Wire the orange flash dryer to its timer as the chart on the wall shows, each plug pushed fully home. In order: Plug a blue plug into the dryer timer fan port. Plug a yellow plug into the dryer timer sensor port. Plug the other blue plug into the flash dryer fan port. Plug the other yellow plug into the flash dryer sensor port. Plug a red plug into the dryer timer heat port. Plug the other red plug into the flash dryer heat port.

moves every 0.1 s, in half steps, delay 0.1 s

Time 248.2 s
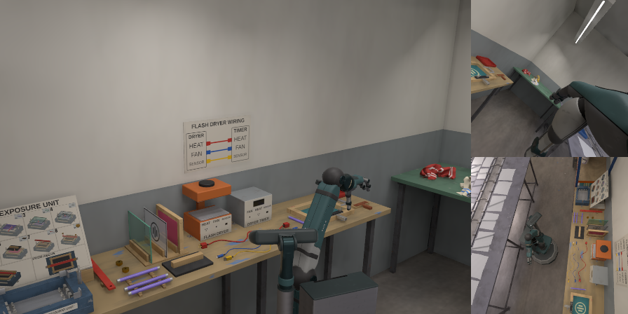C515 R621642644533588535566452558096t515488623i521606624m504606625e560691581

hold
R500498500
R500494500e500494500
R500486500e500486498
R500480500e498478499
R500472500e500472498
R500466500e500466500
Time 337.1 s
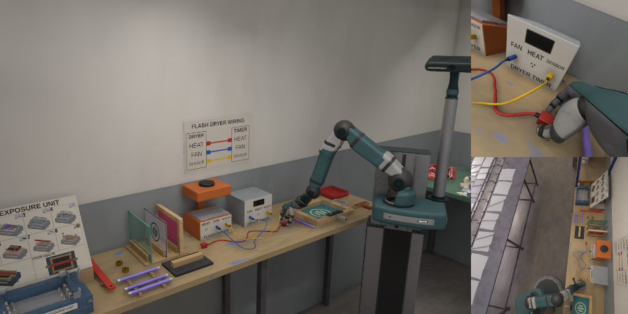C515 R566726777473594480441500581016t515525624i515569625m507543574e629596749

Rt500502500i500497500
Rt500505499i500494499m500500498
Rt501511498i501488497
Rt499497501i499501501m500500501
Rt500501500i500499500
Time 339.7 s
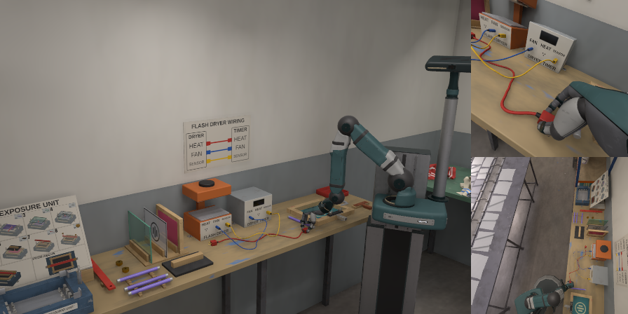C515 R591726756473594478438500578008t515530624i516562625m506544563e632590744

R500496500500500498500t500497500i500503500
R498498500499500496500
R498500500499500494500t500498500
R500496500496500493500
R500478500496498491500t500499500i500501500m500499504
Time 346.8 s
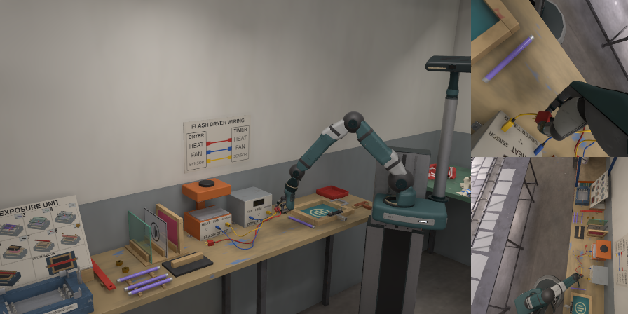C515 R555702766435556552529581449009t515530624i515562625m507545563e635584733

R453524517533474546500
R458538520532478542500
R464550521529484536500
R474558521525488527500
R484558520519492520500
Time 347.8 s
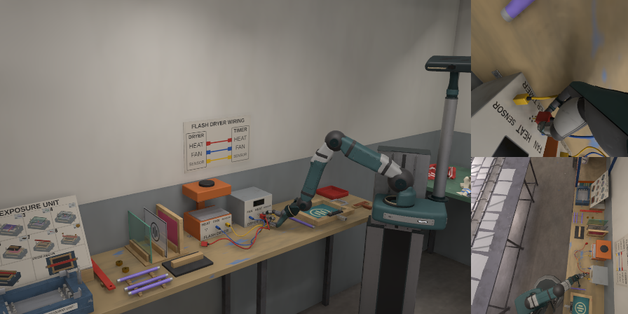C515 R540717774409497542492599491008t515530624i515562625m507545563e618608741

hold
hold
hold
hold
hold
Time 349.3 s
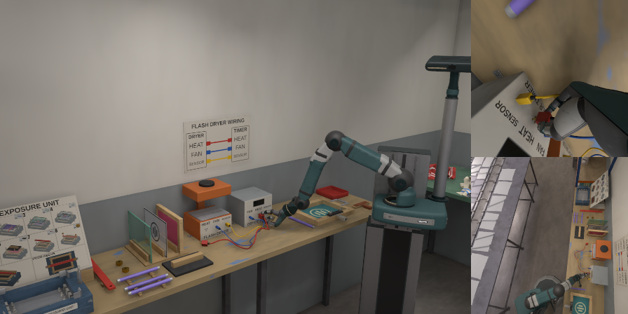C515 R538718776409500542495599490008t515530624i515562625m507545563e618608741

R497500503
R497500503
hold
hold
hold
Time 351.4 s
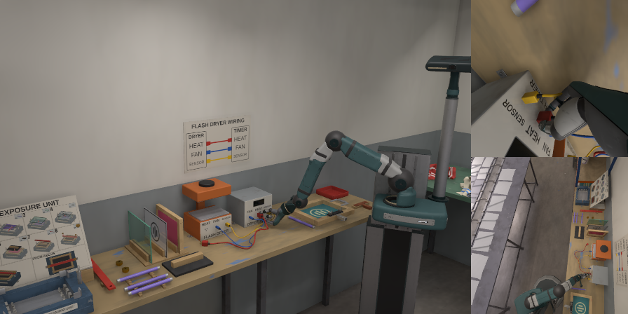C515 R536717779410501544496599489006t514533623i516563625m507545563e618608742

R486494510
R484494512
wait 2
R491496504500500502500
R496498499
R500500498
R501500498
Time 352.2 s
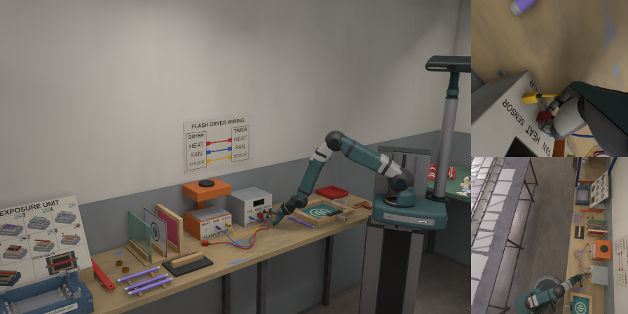C515 R536717778410501544495599489006t515532623i516563625m507545563e618608742

R500500502
R497500505
R497500505
hold
hold
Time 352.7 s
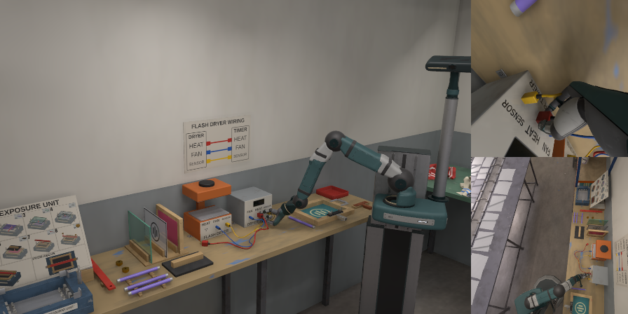C515 R537717778410500544495599489006t515532624i516562625m507545563e618608742

R499500502t503528489i505470487
R498500500t502515495i502483494m499501503
R498500500499500496500t501500500i500499499m499499509
R498498500498500492500t500495501i499505500m500500507
R498496500495500489500t500495500i500505500m500500504
R502496500494500485500t500495500i500504500m500500502
R521496501494502483500t500498500m500500502
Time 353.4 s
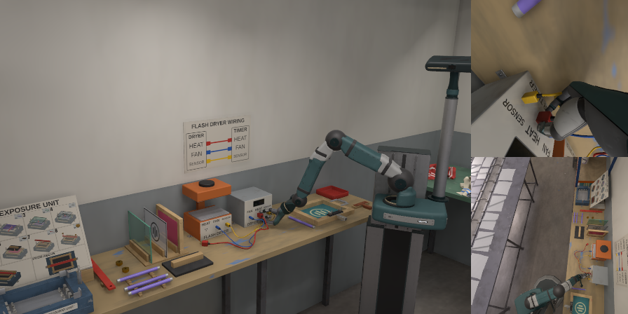C515 R536717778410504543499599488011t515529624i515565625m506544570e619606742

R541490499491504481500m500500502
R549462488482508476500m500500502
R549436474473516473500
R545432465463532482500
R540446462455550492500t500499500m500500501
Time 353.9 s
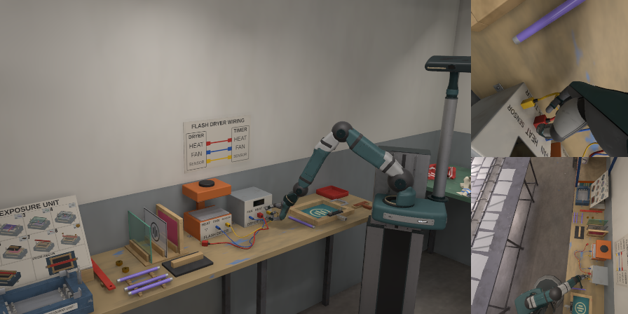C515 R546711776416527547516595474016t515526624i515569625m506544573e627594739

R530464464455560502500
R525476467457564508500
R524486472460564512500t500499500
R523488474460564514500i500501500
R523488474460564514500
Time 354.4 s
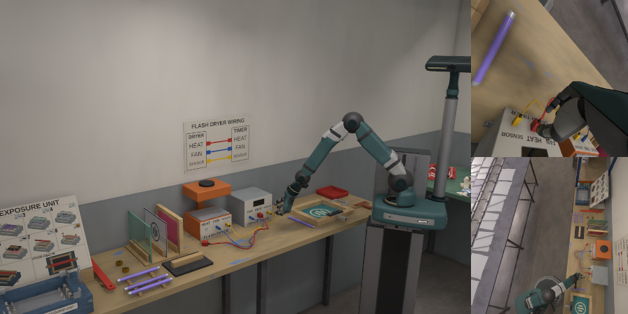C515 R555703769441546566496580440016t515525624i515569625m506544574e635584733

R523490476460564514500t501498500i500502500
R522488478460564514500i500501500
R520490479462562511500i500501500
R518490481465558510500t500499500
R517492484467552510500
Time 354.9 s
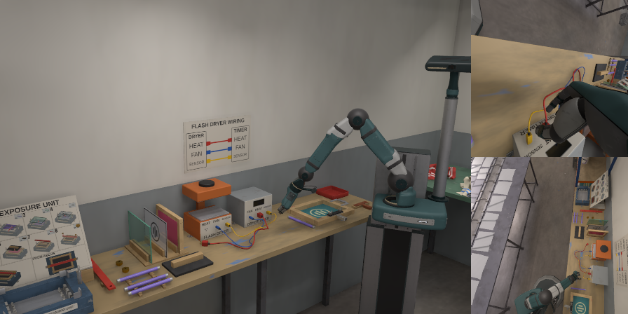C515 R562701764474566571449553432019t515523624i515570625m506544574e640579730

R516492488473546508500
R514494490479536507500
R507496494487522505500
hold
hold
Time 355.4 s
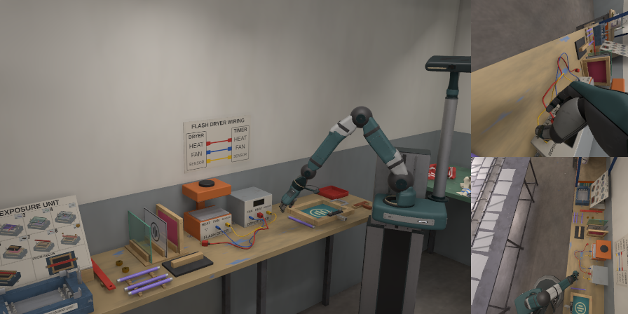C515 R567699760495581559421533448020t515523624i515571625m506544574e643577730

hold
hold
B503500499
B507500496
B513500493
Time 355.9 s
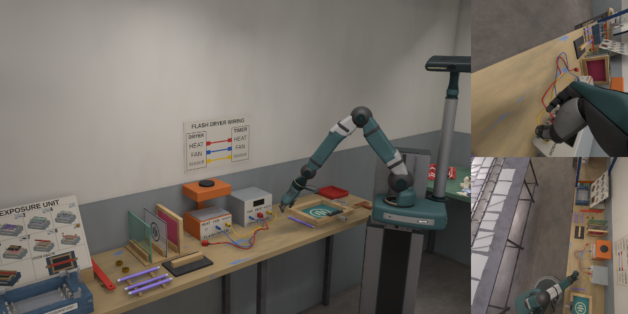C515 R566699759496581558420532449020t515523624i515571625m506544574e643577729

B519500489
B525500487
B530500484
B536499481
B541499478
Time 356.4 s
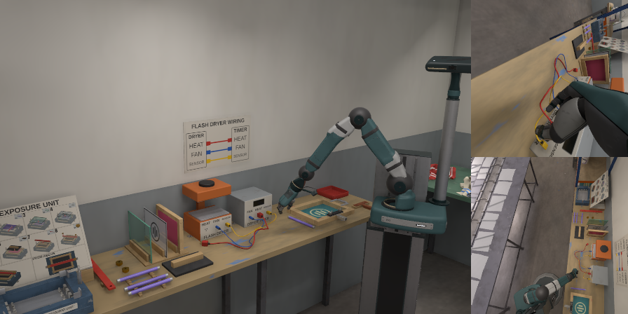C515 R563699754498581558418532453020t515523624i515571625m506544574e639577722

R500500500 B546499477
B550499476
B554499472
B558498469
B562498467
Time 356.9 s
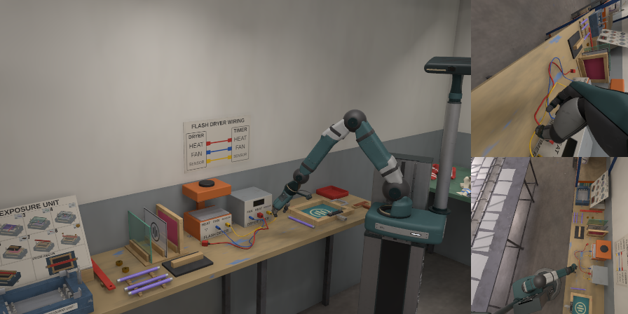C515 R557699744503581558414532460020t515523624i515571625m506544574e629577705

B566498466
B569498465
B571497463
B573497462
B576497462
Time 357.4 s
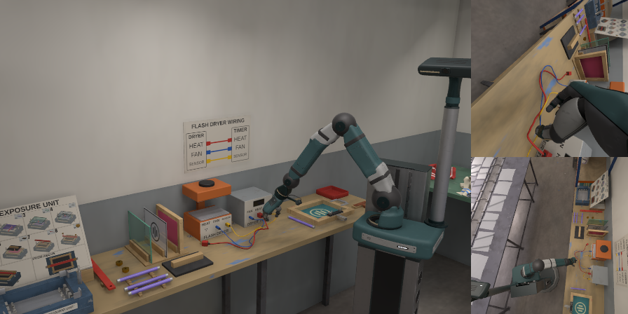C515 R545699729511581557409532472020t515523624i515571625m506544574e612577682

B577497461
R500500500 B578497460
B578497460
B579497460
B579497459
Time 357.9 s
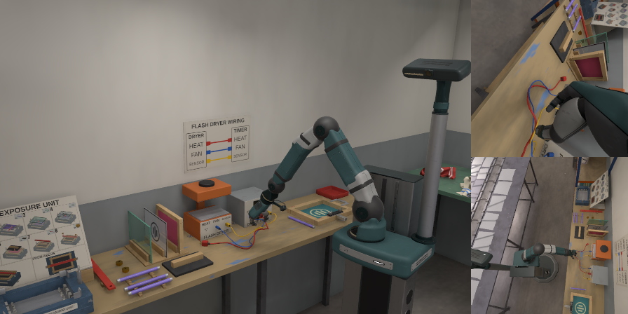C515 R529699714519581555406532486020t515523624i515571625m506544574e589577659

B578497460
B577497460
B575497461
B573497462
B571497464
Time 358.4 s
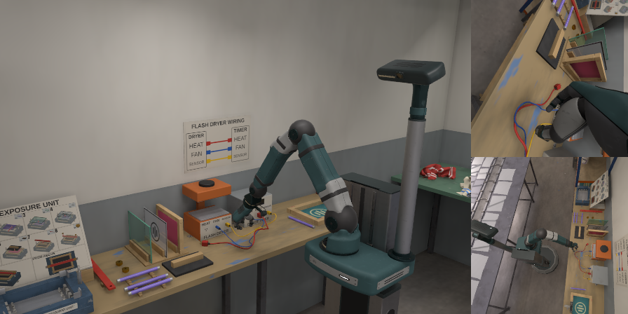C515 R512699703527581552405532499020t515523624i515571625m506544574e563577639

B568497466
B566498467
B562498469
B558498470
B554498472
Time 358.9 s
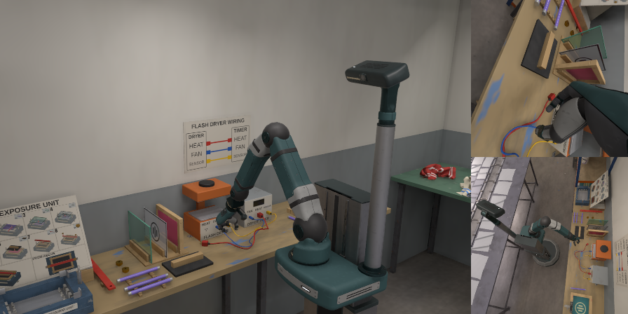C515 R495699694533581548406532511020t515523624i515571625m506544574e538577624

B550498476
B545499478
B540499481
B535499483
R500500500 B529499485
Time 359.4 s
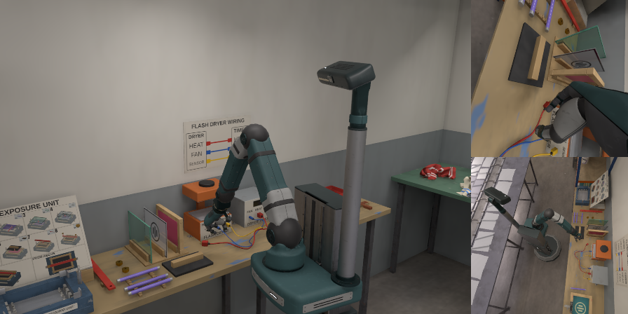C515 R484699690537581545407532519020t515523624i515571625m506544574e519577616

B524499488
B519499492
B513500494
B507500497
hold
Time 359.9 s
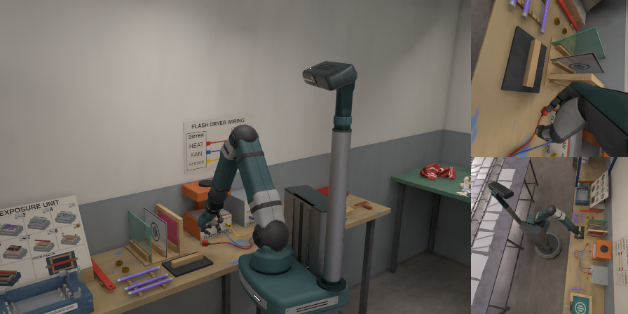C515 R478699688539581544408532522020t515523624i515571625m506544574e510577613

hold
hold
hold
hold
hold
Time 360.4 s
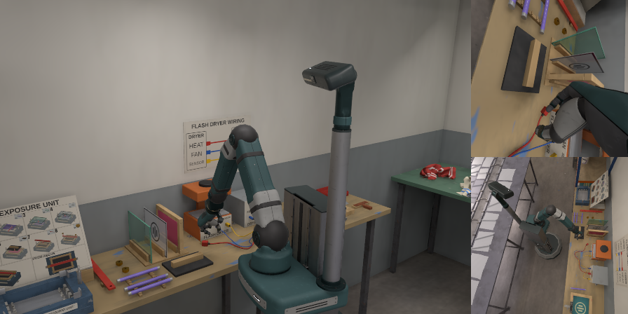C515 R478699688539581544408532522020t515523624i515571625m506544574e509577613

hold
hold
R498500509497514507500
R496500519495528515500
R495500530493540524500
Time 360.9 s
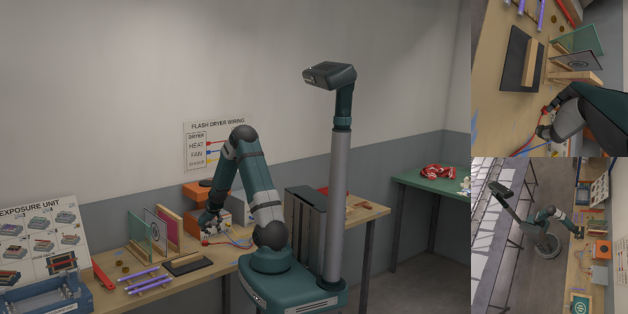C515 R478699689539583540408529528020t515523624i515571625m506544574e509577613

R492500535492548529500
R493502539491554533500
R493502541490558537500
R494502543491560539500
R494500543491560539500
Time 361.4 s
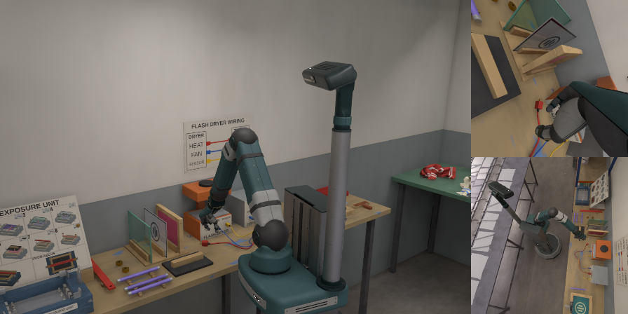C515 R476700698527595518425509566020t515523624i515571625m506544574e509581618

R496502542491560539500
R498502542491560541500
R497504540491558541500
R497504540491556541500
R499506537491552539500
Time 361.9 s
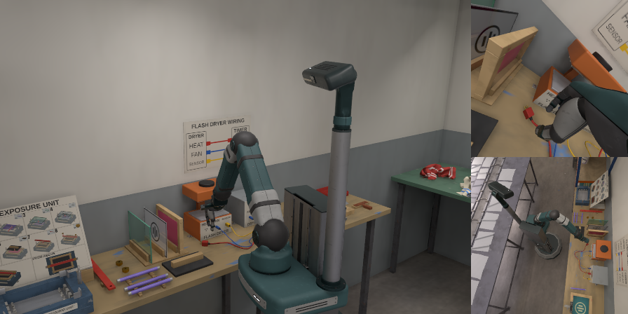C515 R473701708496600502468496595020t515523624i515571625m506544574e510585624

R498508533493550539500
R497514530494544536500
R498522527495538532500
R500538518497526521500
R502550510499514513500
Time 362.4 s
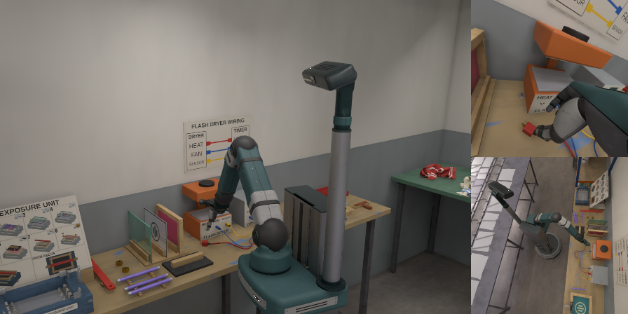C515 R471705716466594504508499600020t515523624i515571625m506544574e510590629

R501550504499506504500
R500540502
R500524500
hold
hold
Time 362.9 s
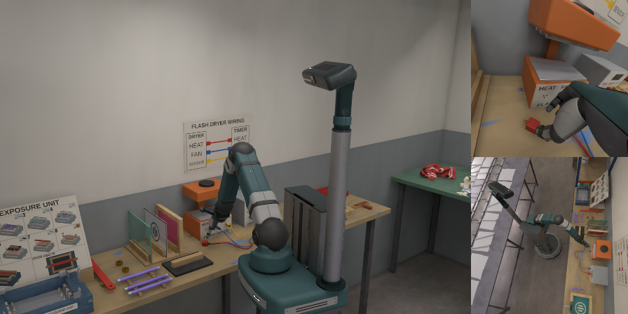C515 R471715717463593504512500599020t515523624i515571625m506544574e508597635

hold
R492520500
R484538502502498500500
R484546502
R488542501500498500500
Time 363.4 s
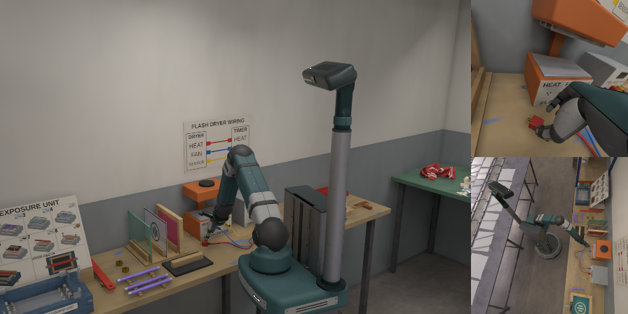C515 R469720717463593504511500599020t515523624i515571625m506544574e507600636

R492534500t500505499i500496499m500500499
R494524499t500505500i500496500m500499500
R498512499
Rt500503501i500497501m500500501
Rt500503500i500496500
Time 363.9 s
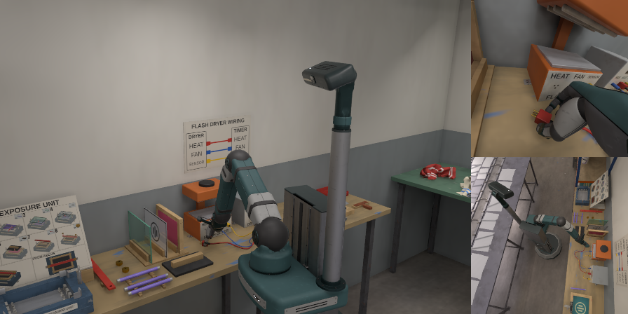C515 R468726717463593504510500599013t516527624i516567625m507543574e505606639

R500500500t500504500i500495500
Rt500505500i500495500
Rt499500500i500499500
Rt500505498i501495498m500500499
Rt500510497i501490497m500500497
Rt501513496i501488496
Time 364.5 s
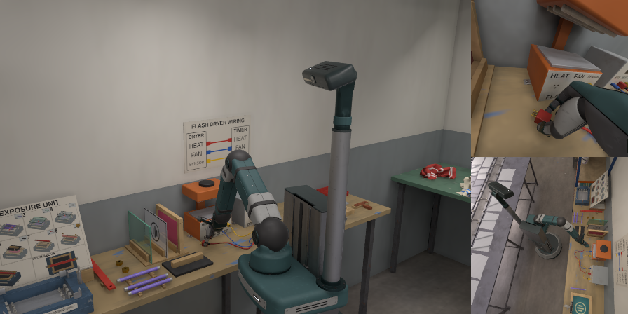C515 R468726717463593504510500599009t515529625i516564626m507544574e505606639

R500496500m500500497
R500478500t501513496i502488496m500500497
R503460495501498498500m500500497
R518454473502490491500m500500497
R534462445502482483500m500500497
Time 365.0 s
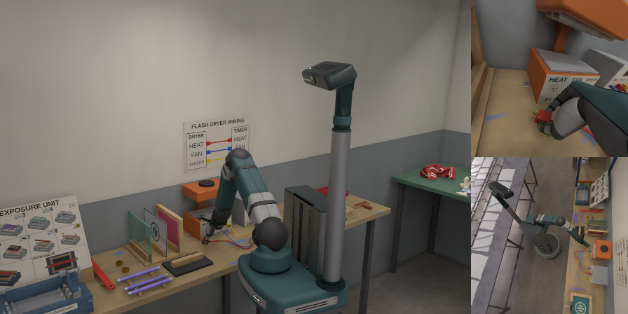C515 R468723717463593504510500599008t515531624i515562625m507544570e506603638

R549476421502476475500
R556492408503470470500m500500497
R560500406503468469500
R556500408501470471500m500500497
R550502416500472475500
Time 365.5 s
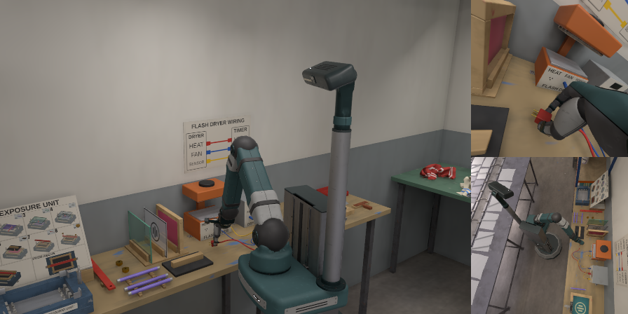C515 R479717700480598502491496600008t515531624i515562625m507544566e510590629

R545506428501476477500
R532520451500484484500m500501499
R520534471500490490500
R509540487
R503532495
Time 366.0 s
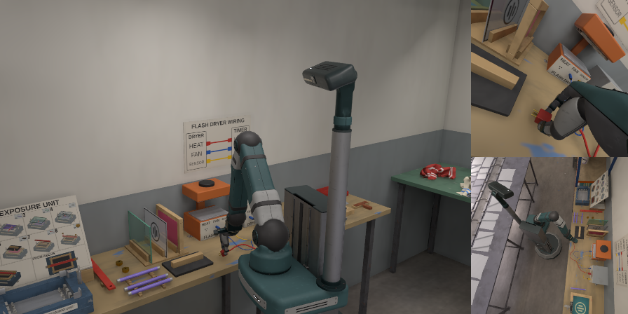C515 R491721682499600501470499595008t515531624i515563625m507545563e513586626

R501518498
R500506500
hold
hold
R500500500t501506499i501494499
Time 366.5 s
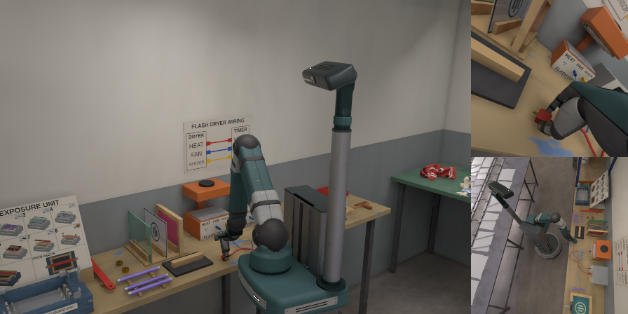C515 R491725681500600501469499595008t515531624i515563625m507545563e512589629

R500498500t501500500i500500501
R500498500498500499500t500498500i500502500
R500500502495500497500t500497500i500503500
R500500502493500497500i500502499
R500496502491500498500
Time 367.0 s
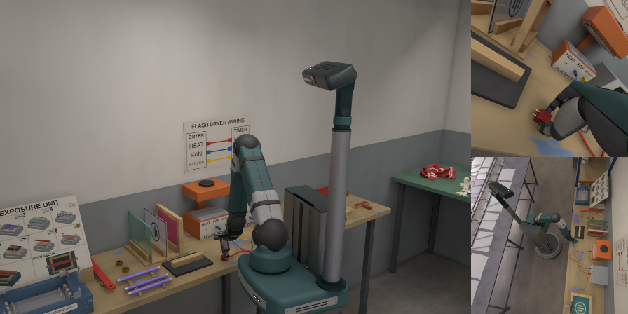C515 R491725681501600499469501595012t515528624i515565625m507545563e512589628

R500480502491500498500t500499500i500501500m500499503
R498462500489502498500t500498500i500502500m500500506
R497448497482514504500i500502500
R495444489476530510500t500497500i500502500m500500503
R496448482469544516500i500502500m499498504
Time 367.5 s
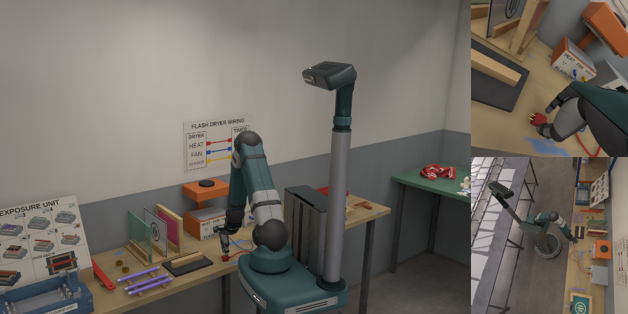C515 R491718681501599489473511596015t515526624i515568625m507545568e514584624

R495454479467554516500t500498500i500502500m499498504
R493458477467558516500
R493460477470556511500t501498500i500501500m500500502
R494464477471552509500m500501502
R495468479475548506500i499501500
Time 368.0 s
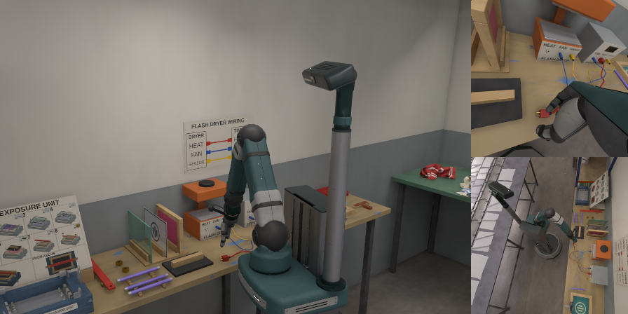C515 R489707675479593469510533594017t515524624i515570625m506543572e516577615

R494472483478542503500t500499500i500501500
R494476485482534502500
R498486490490520500500
hold
hold
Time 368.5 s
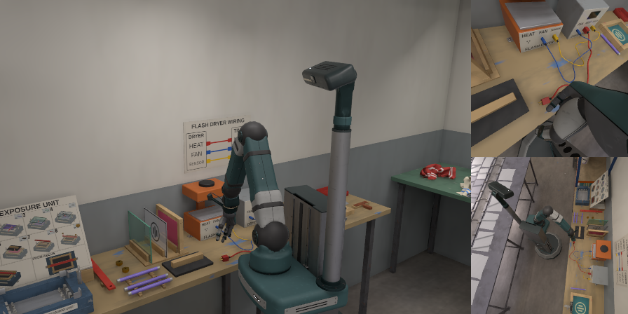C515 R487699670462585463541551575020t515522624i516572625m506544574e517574611

hold
B503500497
B511500487
R498500499 B523499472
R496500499 B535499456
